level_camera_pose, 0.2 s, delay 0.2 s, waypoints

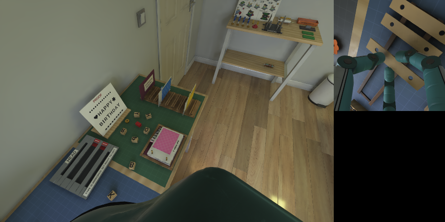R -592 690 -216, -28 88 -38, 51 47 72, 21, tips 0 -17 151, 17 10 152, -17 10 152. Base. Head -52 52. Camera 737, 0 78 62, 100 0 0
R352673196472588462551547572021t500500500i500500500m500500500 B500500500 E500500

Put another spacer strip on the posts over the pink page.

R370665219467585460561552560007t500499500i495497498m505498498 B500500501 E503499
